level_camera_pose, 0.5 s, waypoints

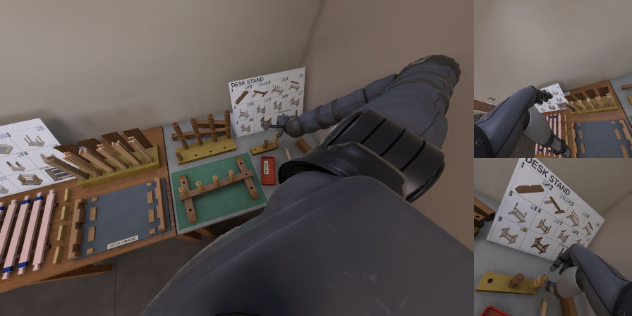R 198 668 502, 0 100 8, 4 -8 100, 9, tips 15 30 125, 15 64 126, 7 44 74, -10 40 66, -22 39 59. L -499 185 181, 0 100 0, 65 0 -76, 96, tips 15 12 123, 21 -106 124, 4 -106 125, -13 -107 122, -28 -104 102. Base. Head -41 62. Camera 801, 0 88 48, 100 0 0
R549667376500600508504492600009t500500500i500500500m500500500r500500500l500500500 L375546295500600500565500424096t500500500i500500500m500500500r500500500l500500500 B500500500 E500500

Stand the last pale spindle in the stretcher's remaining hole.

R549671375500600508504492600009r500500499 E501500
